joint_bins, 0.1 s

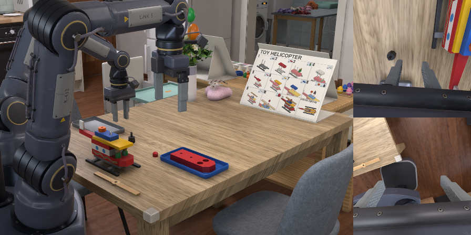R joints -24 5 -6 90 -18 91 19, 385 -203 358, 0 0 -100, 0 -100 0, 110. L joints 18 29 3 88 -24 59 -82, 488 368 129, 0 0 -100, -98 -19 0, 38. Torso joints 464. Base. Camera -161 -1186 693, 47 82 -32, 87 -50 0

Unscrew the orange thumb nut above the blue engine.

128 128 128 128 128 128 128 255 131 122 134 136 125 128 103 87 128 128 128 128
